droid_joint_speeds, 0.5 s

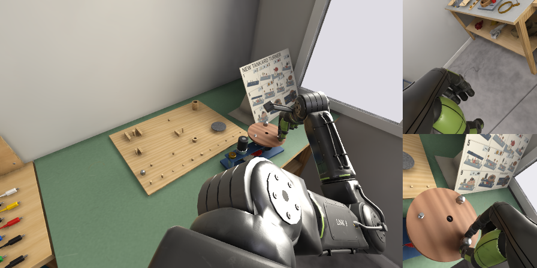R joints -49 23 96 106 45 -83 15, -39 -699 121, 0 0 -100, 18 -98 0, 4, tips 16 32 124, 16 59 125, 7 45 62, -10 43 56, -22 42 51. L joints -47 59 93 131 68 -109 41, 221 533 284, 1 0 -100, -71 -71 -1, 41, tips 15 -19 124, 21 -75 125, 4 -75 125, -13 -75 121, -28 -76 109. Torso joints 463. Base. Head -70 40. Camera 46 -79 592, 26 -72 -64, -94 -34 0

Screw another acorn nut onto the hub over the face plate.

[0.01, 0.25, -0.04, -0.35, -0.03, 0.10, -0.05, 1.00, 0.000, 0.000, 0.000, 0.000, 0.000, 0.000, 0.000, 0.000, 0.000, 0.000, 0.000, 0.000, 0.000, 0.000, 0.000, 0.00, 0.00, 0.00, 0.00, 0.00, 0.00, 0.00, 0.58, 0.000, 0.000, 0.000, 0.000, 0.000, 0.000, 0.000, 0.000, 0.000, 0.000, 0.000, 0.000, 0.000, 0.000, 0.000, 0.000, 0.000, 0.000, 0.000, 0.00, 0.00]
